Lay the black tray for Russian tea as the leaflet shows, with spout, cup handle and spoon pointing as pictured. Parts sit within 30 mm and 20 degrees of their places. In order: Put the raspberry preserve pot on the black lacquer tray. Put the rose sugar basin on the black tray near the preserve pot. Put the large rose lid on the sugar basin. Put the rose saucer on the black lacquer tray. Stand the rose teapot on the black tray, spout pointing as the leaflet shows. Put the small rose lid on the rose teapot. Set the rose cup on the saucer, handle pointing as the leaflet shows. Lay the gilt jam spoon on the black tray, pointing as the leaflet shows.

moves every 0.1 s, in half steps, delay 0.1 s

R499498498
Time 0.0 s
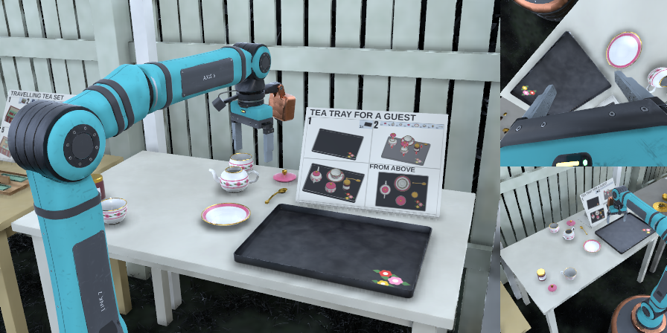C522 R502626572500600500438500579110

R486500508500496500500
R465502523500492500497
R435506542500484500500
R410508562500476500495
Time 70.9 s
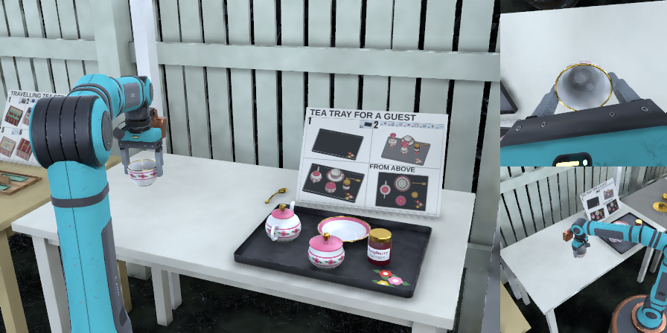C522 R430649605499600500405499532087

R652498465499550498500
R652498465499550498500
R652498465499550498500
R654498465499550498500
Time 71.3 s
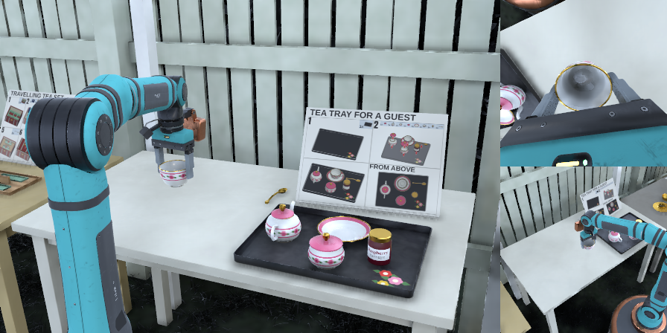C522 R453649600499600500417499556087

R654498465499550498500
R654500465499550498500
R654500465499550498500
R654500465499548498500
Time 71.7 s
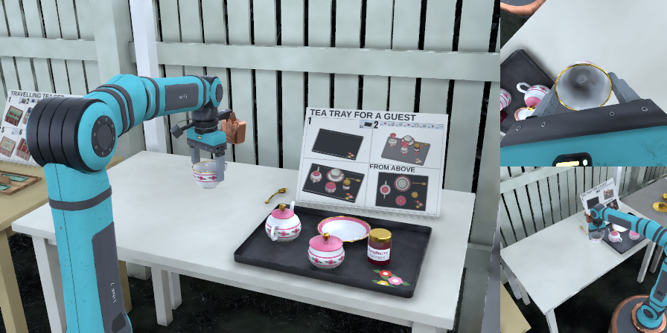C522 R476649595499600500435499576087

R652498465499548498500
R652498465499548498500
R652500465499550498500
R654500465499550498500
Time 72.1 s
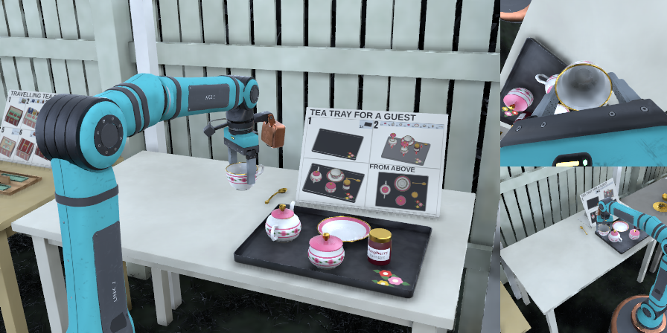C522 R499649590499600500457499590087

R654500465499550498500
R654500465499550498500
R654500465499550498500
R652508465499550498500
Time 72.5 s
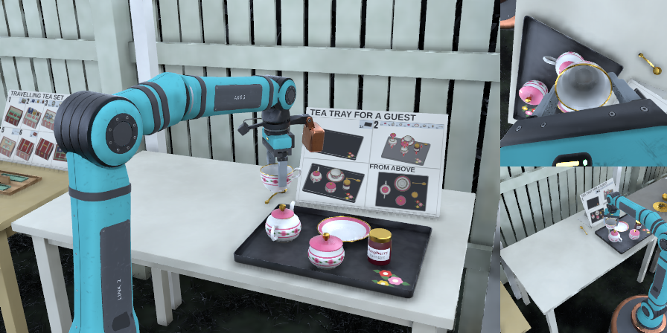C522 R520649586499600500479499598087

R650518466499550498500
R645538467499550498500
R635560470499548498500
R615588474499548498500
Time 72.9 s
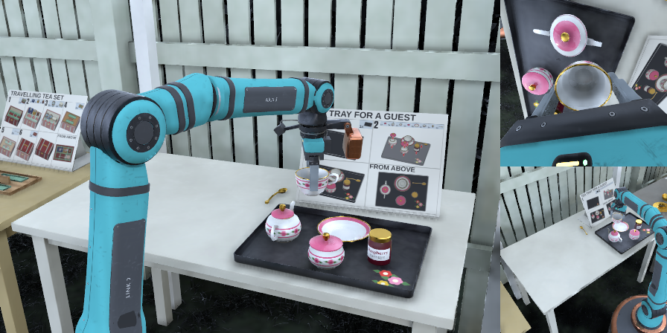C522 R545652580499600501509499600087

R592610479499548498500
R562620486499546498500
R537616491499540498500
R517594495500528500500
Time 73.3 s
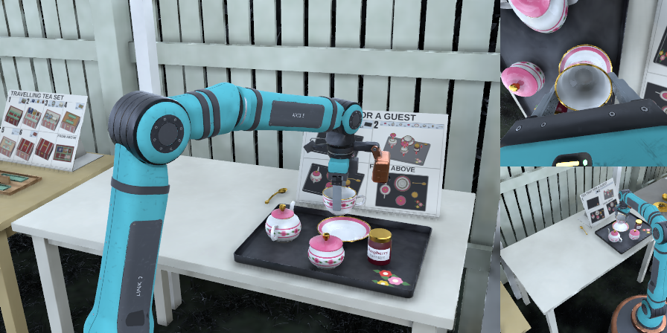C522 R559668577500600500533500594087

R507566496500516500500
R501538498
R499518498500504500523
hold
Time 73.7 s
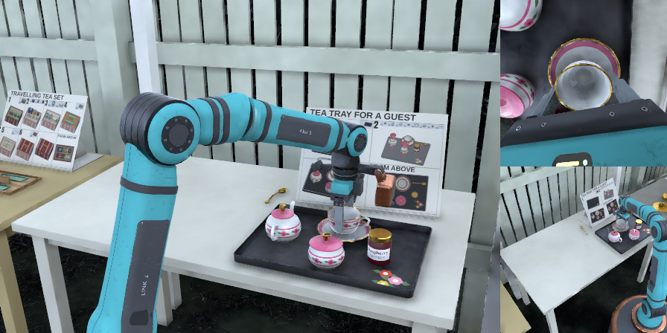C522 R561679577500600500542500591087

hold
hold
hold
hold
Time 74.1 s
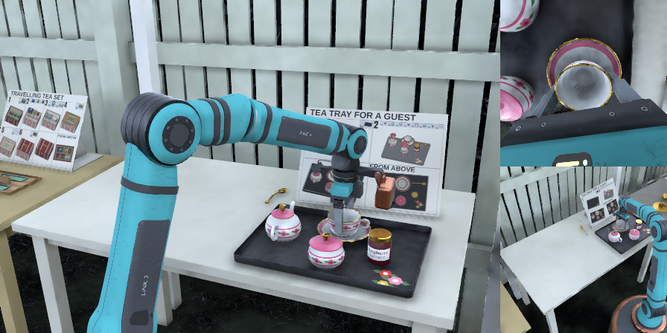C522 R561679577500600500543500590109

hold
hold
R500470500
R496444501500496500492
R486414508501478498500
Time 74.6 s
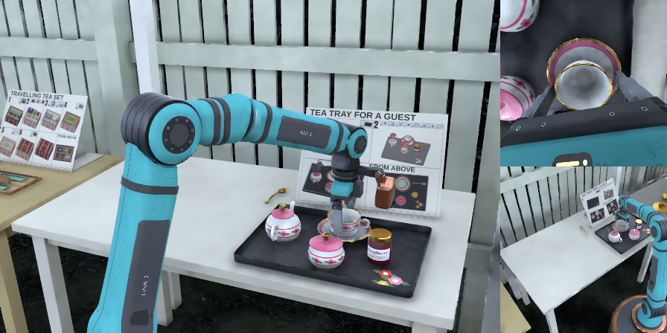C522 R561678577500600500543500590108

R470404519505458496491
R448416536507440494500
R427434551508430493491
R412460562508426493500
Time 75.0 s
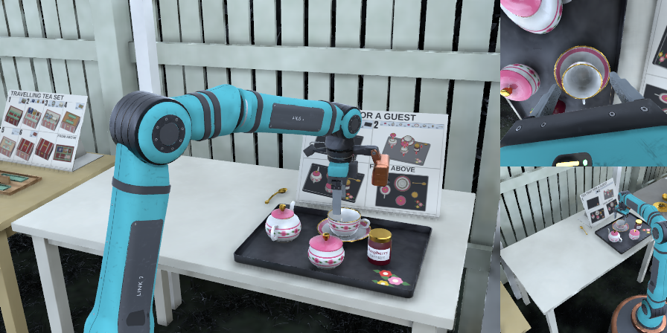C522 R555664581502600503518497598084

R403478566508424491491
R399490568508424491500
R397494568507424489491
R398498570505426490500
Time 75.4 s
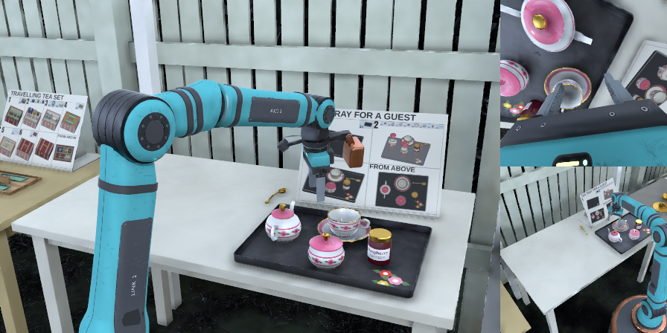C522 R540661592504600508478493597066

R398500570505426490491
R398500570505426488500
R398500570507424488490
R401502573506424486500
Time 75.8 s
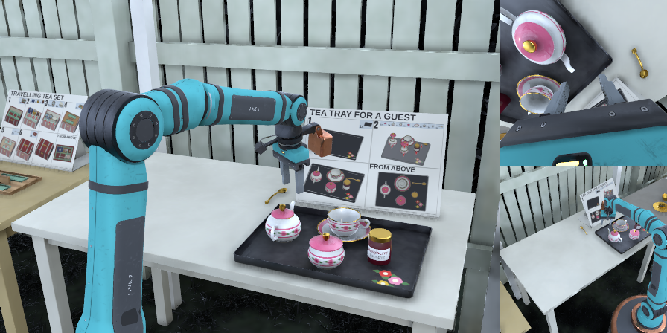C522 R527661601506599511446494584047

R407506580506426486493
R420514590504430486500
R436524600502438487500
R463538615503456491500
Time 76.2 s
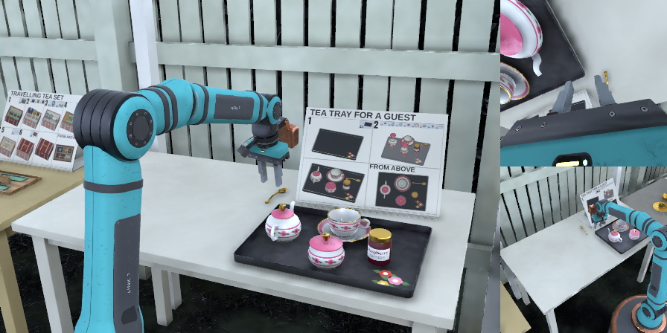C522 R512663616509598517415499553040

R491550624
R521558627
R542562621
R549556602
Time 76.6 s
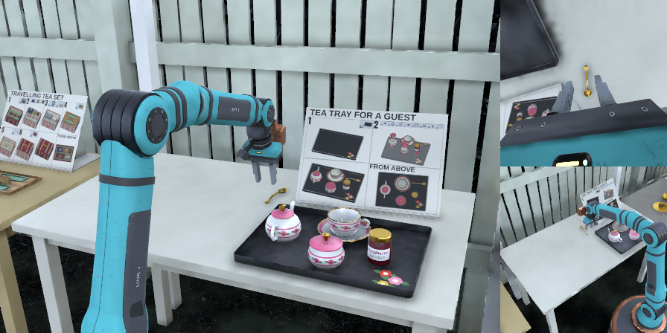C522 R512672635509598518410500544040

R544544577
R529526548
R515512523
hold
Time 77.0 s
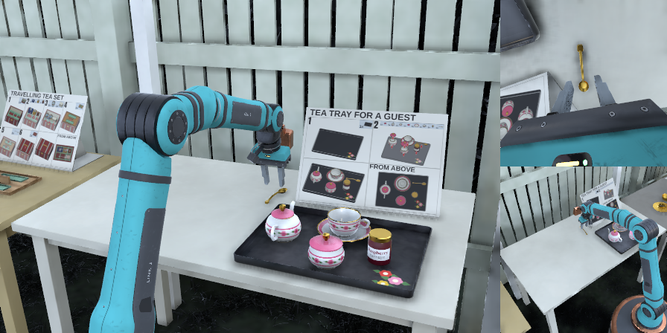C522 R518678645509598519410500544040

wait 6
R501496498
hold
hold
R501508498500498500500
R501522498500496500500
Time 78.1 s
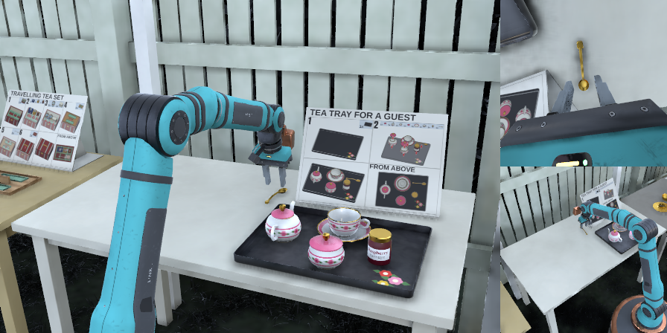C522 R518678645509598519410500544040

R501536498
R501544498
R499540498
R499534498
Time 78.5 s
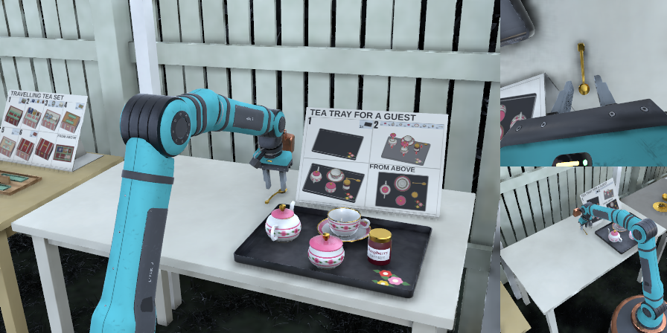C522 R519683645509598519409500542040

R499522498
hold
hold
R499498498500500500460
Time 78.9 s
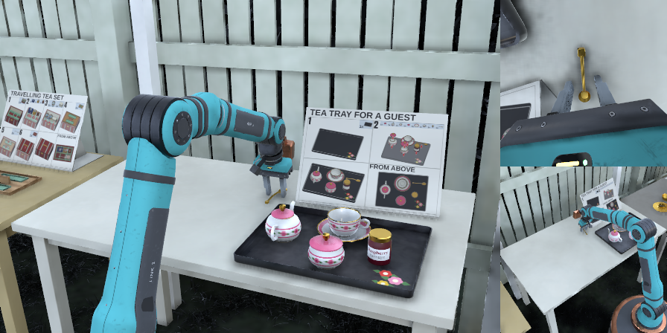C522 R519687645509598519409500542040

hold
hold
hold
hold
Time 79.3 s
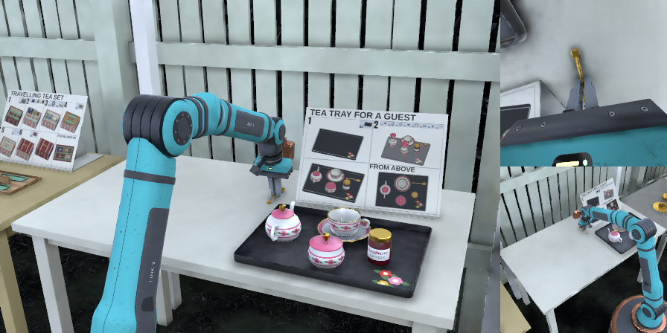C522 R519687646509598519409500542004

hold
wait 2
R498470492
R492442481
R476416455
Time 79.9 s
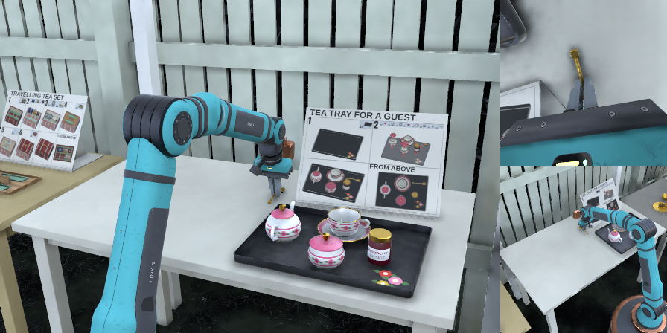C522 R519687645509598519409500542004

R461406426
R449408400
R453412383
R476422371500506500500
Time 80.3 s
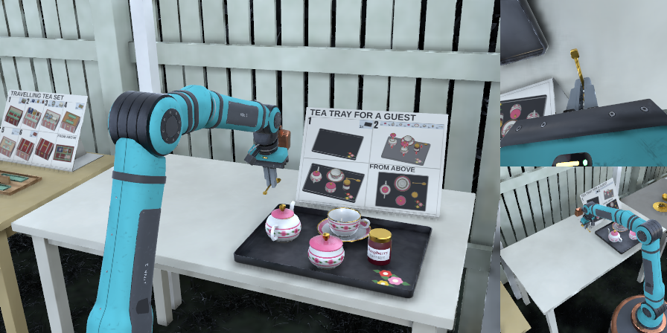C522 R513673635509598519409500542004

R508432366498512501500
R550446373498528501500
R584462383498544501500
R611478396498556501500
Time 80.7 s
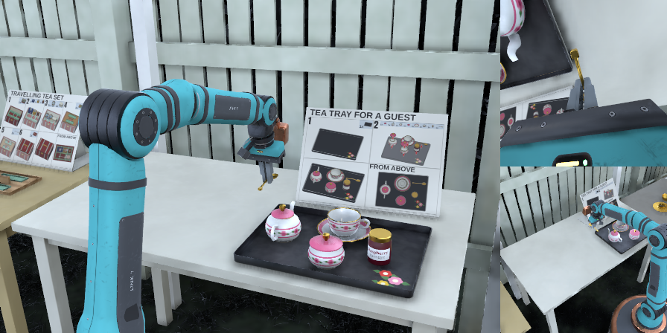C522 R514663616510598519413500549004

R628488405500562500500
R639492413499564498500
R642496416499564498500
R643496418499564498500
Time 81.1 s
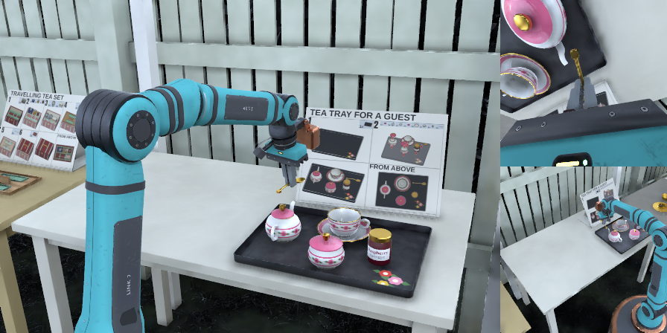C522 R530661603514598515429499571004

R644498417499564498500
R644498417499564498500
R644498417499564498500
R643498418498564499500
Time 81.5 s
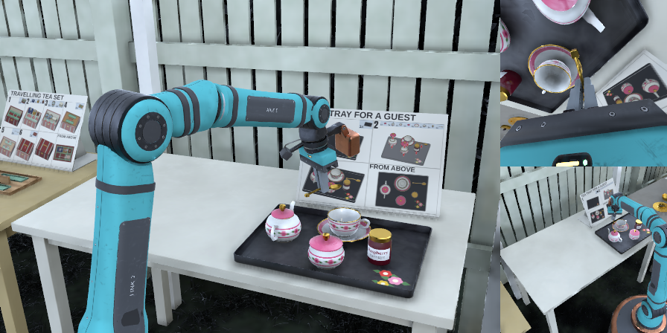C522 R554661589519598509460499592004

R643500418498564499500
R642500416498564499500
R642500416499566498500
R641508419499566498500
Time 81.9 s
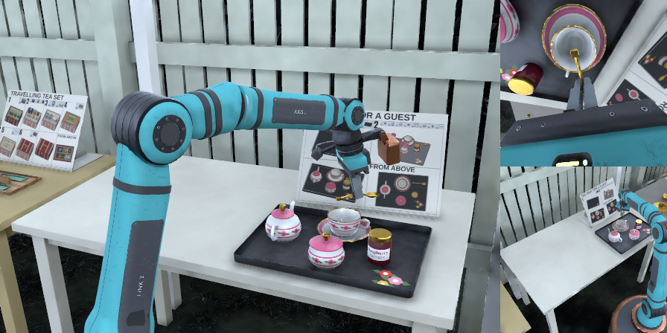C522 R573661579520598503489500599004

R632522423499566498500
R603560440498564499500
R567596457498560499500
R527618479498546501500
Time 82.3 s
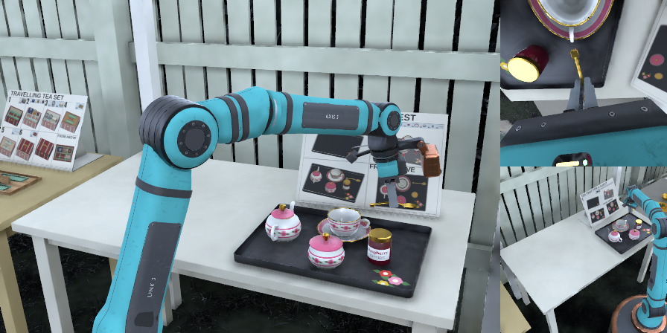C522 R593664567520598496523499597004

R501618496
R490594503
R490568503
R494538502
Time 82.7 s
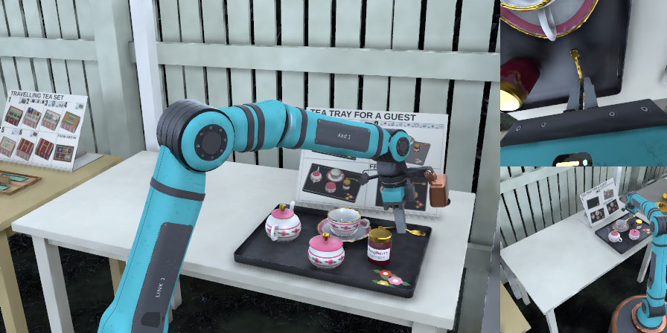C522 R596683565518598491542500591004

R496518501501502498524
R498506501
hold
R499498498500500500500
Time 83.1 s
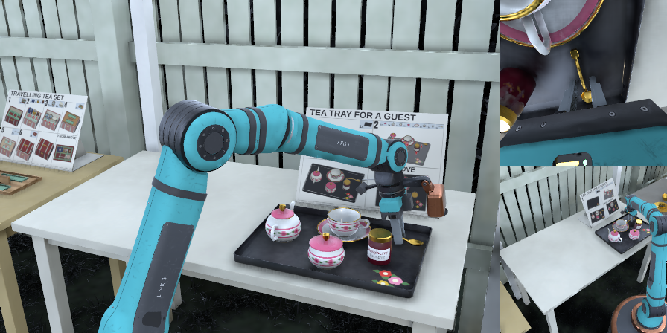C522 R595686565519598491542500591028

hold
hold
hold
hold
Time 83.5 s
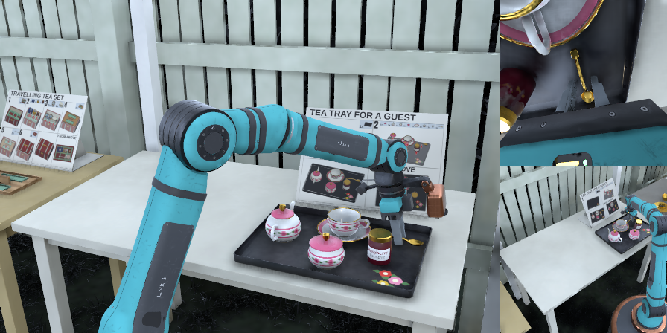C522 R595686565519598491542500591028

hold
R498498501
R496498501
hold
hold
R498498501
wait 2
R498474499
R498450499500500500511
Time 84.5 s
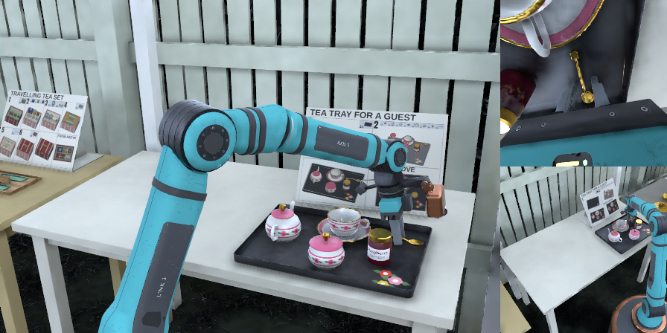C522 R595687565519598491542500591028

R496414499501500502500
R489388499504500505524
R475374499505500509500
R460370497506500513516
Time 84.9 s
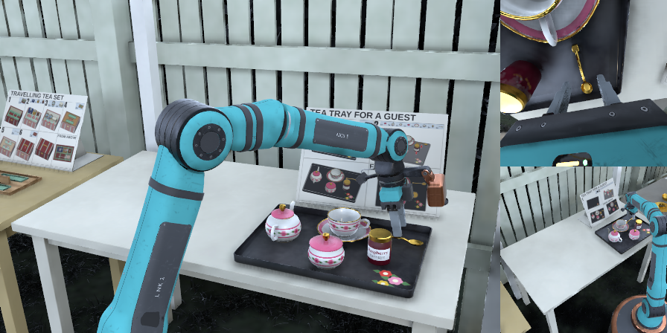C522 R595675565518598492542500591056

R442374494506500515500
R429378494506500515515
R422378492506500515500
R419382493506500515516
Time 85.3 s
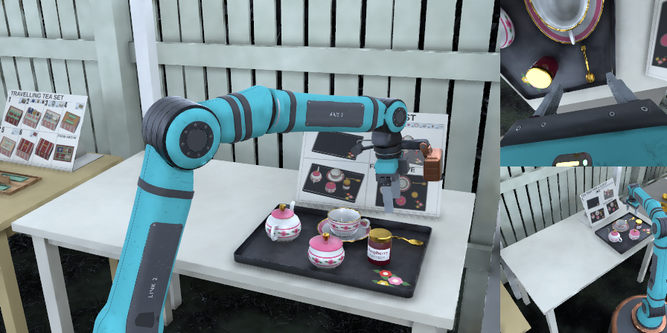C522 R586656565511599495542500591087

R419384493506500515500
R421388492506500513507
R431404493505500511500
R446424495505500509500
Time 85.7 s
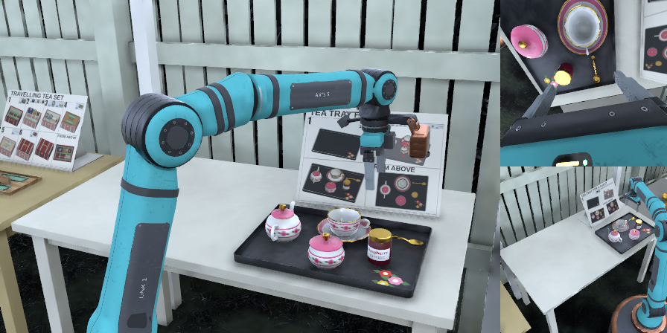C522 R574638564504600499542500591110

R465452496
hold
hold
hold
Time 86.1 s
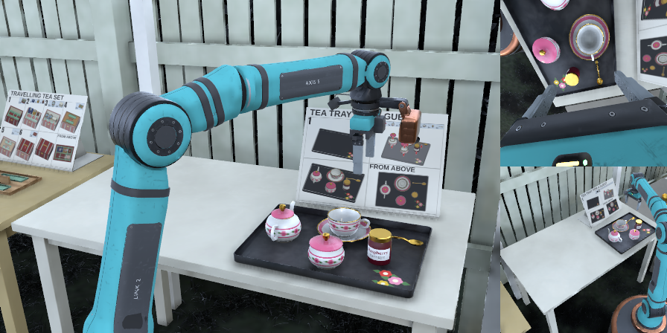C522 R569631563501600500542499591110

hold
hold
hold
hold
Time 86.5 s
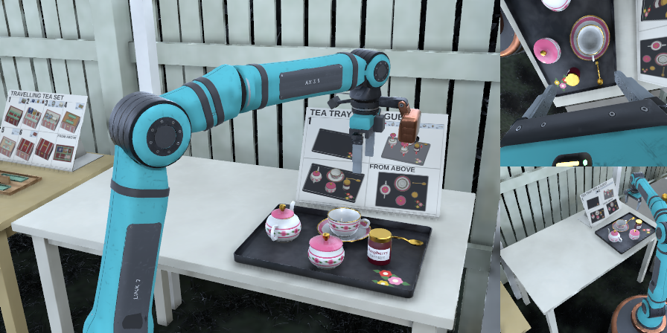C522 R569631563500600500542500591110

hold
hold
hold
hold
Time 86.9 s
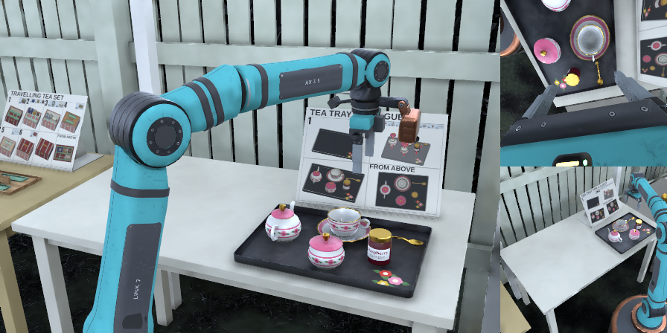C522 R569631563500600500542500591110

done
